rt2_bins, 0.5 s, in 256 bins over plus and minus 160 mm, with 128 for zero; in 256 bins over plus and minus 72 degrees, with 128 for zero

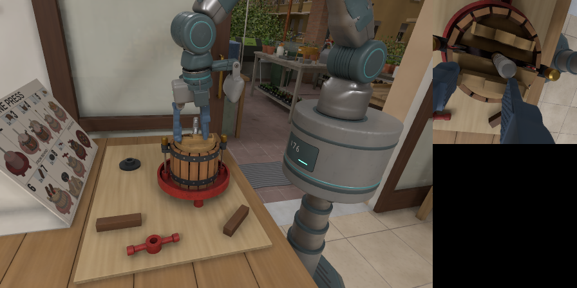R 532 24 202, -16 -9 -98, -98 15 14, 55. Base. Camera 730 583 466, -35 -82 -44, -93 36 7

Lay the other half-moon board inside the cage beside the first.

0 129 128 111 127 128 128 118 128 128 128
